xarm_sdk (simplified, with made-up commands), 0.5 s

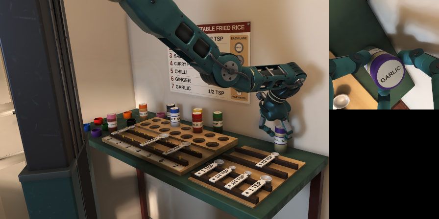R 578 259 74, 35 29 -89, 89 -40 22, 42, tips 0 -29 153, 26 15 153, -26 15 152. Base. Camera 109 -698 479, 6 96 -28, 99 -8 -7
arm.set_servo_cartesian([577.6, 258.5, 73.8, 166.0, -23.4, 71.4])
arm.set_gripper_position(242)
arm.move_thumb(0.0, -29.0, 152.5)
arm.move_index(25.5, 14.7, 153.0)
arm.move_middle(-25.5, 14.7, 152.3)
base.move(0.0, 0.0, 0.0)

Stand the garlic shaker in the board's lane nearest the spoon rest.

arm.set_servo_cartesian([577.4, 258.4, 73.7, 166.0, -23.3, 71.3])
arm.set_gripper_position(134)
arm.move_thumb(0.0, -14.7, 146.5)
arm.move_index(6.6, 3.2, 144.2)
arm.move_middle(-7.4, 4.1, 144.3)
base.move(0.1, 0.0, 0.0)
